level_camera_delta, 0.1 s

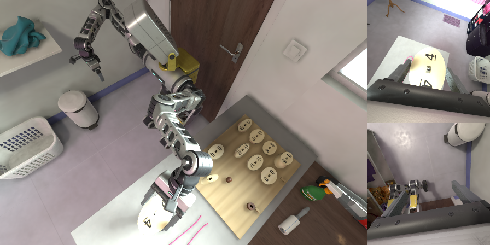R -461 865 757, 0 100 0, -66 0 75, 110. L -33 580 0, -48 71 -52, -74 0 68, 84. Base. Camera 1827, 7 89 45, 100 -8 0

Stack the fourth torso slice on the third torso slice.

R500500500 L490503496500502500490 B500500500
